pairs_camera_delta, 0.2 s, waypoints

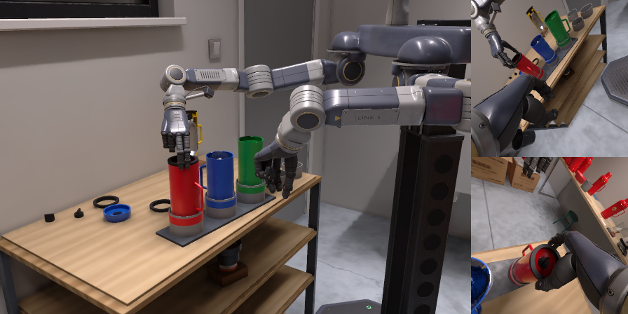R -147 5 1194, 1 95 31, 16 30 -94, 85, tips 15 -4 124, 24 96 125, 6 96 125, -10 43 56, -22 42 51. L 102 74 965, 2 95 30, 46 26 -85, 24, tips 15 -27 124, 24 -66 125, 6 -66 125, -10 -40 66, -21 -39 59. Base. Camera 615, -1 -95 -31

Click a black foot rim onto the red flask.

R: position x=+0 y=+0 z=+0 grip=+8 thumb thumb_x=+0 thumb_y=-4 thumb_z=+0 index index_x=+0 index_y=+6 index_z=+0 middle middle_x=+0 middle_y=+6 middle_z=+0 ring ring_x=+0 ring_y=+0 ring_z=+1 little little_x=+0 little_y=+0 little_z=+1 | L: position x=+0 y=+0 z=+0 rotation rx=-0.1 ry=+0.0 rz=+0.0 thumb thumb_x=+1 thumb_y=+0 thumb_z=+0 index index_x=+0 index_y=-1 index_z=+0 middle middle_x=+0 middle_y=+0 middle_z=+0 ring ring_x=+0 ring_y=+0 ring_z=+0 little little_x=+0 little_y=+0 little_z=+0 | base forward=+0 left=+0 turn_left=+0.0
